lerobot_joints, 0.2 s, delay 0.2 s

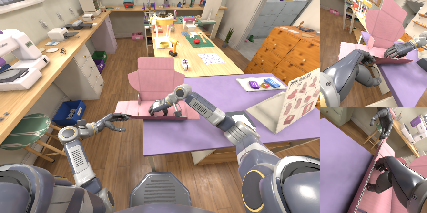R joints 29 54 -72 84 74 -70 -47, 481 -7 818, 9 0 -100, 2 100 0, 57, tips 15 15 124, 20 86 125, 4 89 125, -12 90 122, -27 91 108. L joints 85 4 -50 103 71 -93 -2, 405 185 857, -4 -88 -47, -100 5 0, 58, tips 15 -11 124, 21 -83 125, 4 -85 125, -12 -85 122, -28 -86 109. Torso joints 520. Base. Head -2 51. Camera 105 -1 1376, 62 -2 -78, -3 -100 0
{"right_j1.pos": 28.5, "right_j2.pos": 53.7, "right_j3.pos": -72.0, "right_j4.pos": 83.5, "right_j5.pos": 73.7, "right_j6.pos": -70.3, "right_j7.pos": -47.1, "right_grip.pos": 59, "right_thumb_x.pos": 14.5, "right_thumb_y.pos": 15.3, "right_thumb_z.pos": 124.3, "right_index_x.pos": 20.4, "right_index_y.pos": 85.8, "right_index_z.pos": 125.0, "right_middle_x.pos": 4.0, "right_middle_y.pos": 88.7, "right_middle_z.pos": 125.2, "right_ring_x.pos": -12.3, "right_ring_y.pos": 89.8, "right_ring_z.pos": 121.6, "right_little_x.pos": -27.4, "right_little_y.pos": 91.3, "right_little_z.pos": 108.5, "left_j1.pos": 85.3, "left_j2.pos": 4.5, "left_j3.pos": -50.5, "left_j4.pos": 102.9, "left_j5.pos": 71.5, "left_j6.pos": -92.6, "left_j7.pos": -2.0, "left_grip.pos": 61, "left_thumb_x.pos": 15.2, "left_thumb_y.pos": -11.0, "left_thumb_z.pos": 124.4, "left_index_x.pos": 21.0, "left_index_y.pos": -83.3, "left_index_z.pos": 125.2, "left_middle_x.pos": 3.9, "left_middle_y.pos": -85.2, "left_middle_z.pos": 125.1, "left_ring_x.pos": -12.1, "left_ring_y.pos": -85.3, "left_ring_z.pos": 121.6, "left_little_x.pos": -27.9, "left_little_y.pos": -86.5, "left_little_z.pos": 108.9, "t1.pos": 520.2, "forward.pos": 0.0, "left.pos": 0.0, "turn_left.pos": 0.0, "pan.pos": -1.6, "tilt.pos": 51.3}

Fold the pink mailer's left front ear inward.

{"right_j1.pos": 28.9, "right_j2.pos": 52.6, "right_j3.pos": -72.6, "right_j4.pos": 82.3, "right_j5.pos": 73.6, "right_j6.pos": -69.7, "right_j7.pos": -48.8, "right_grip.pos": 71, "right_thumb_x.pos": 14.6, "right_thumb_y.pos": 5.0, "right_thumb_z.pos": 124.8, "right_index_x.pos": 21.4, "right_index_y.pos": 88.6, "right_index_z.pos": 125.1, "right_middle_x.pos": 4.0, "right_middle_y.pos": 88.9, "right_middle_z.pos": 125.2, "right_ring_x.pos": -12.3, "right_ring_y.pos": 89.6, "right_ring_z.pos": 121.6, "right_little_x.pos": -27.3, "right_little_y.pos": 91.6, "right_little_z.pos": 108.6, "left_j1.pos": 75.3, "left_j2.pos": 10.6, "left_j3.pos": -54.0, "left_j4.pos": 99.2, "left_j5.pos": 72.3, "left_j6.pos": -79.2, "left_j7.pos": 3.7, "left_grip.pos": 57, "left_thumb_x.pos": 15.1, "left_thumb_y.pos": -13.6, "left_thumb_z.pos": 124.4, "left_index_x.pos": 21.0, "left_index_y.pos": -80.8, "left_index_z.pos": 125.2, "left_middle_x.pos": 3.9, "left_middle_y.pos": -82.3, "left_middle_z.pos": 125.1, "left_ring_x.pos": -12.1, "left_ring_y.pos": -83.3, "left_ring_z.pos": 121.6, "left_little_x.pos": -28.0, "left_little_y.pos": -85.5, "left_little_z.pos": 108.9, "t1.pos": 519.4, "forward.pos": 0.0, "left.pos": 0.1, "turn_left.pos": 0.0, "pan.pos": -1.6, "tilt.pos": 51.3}
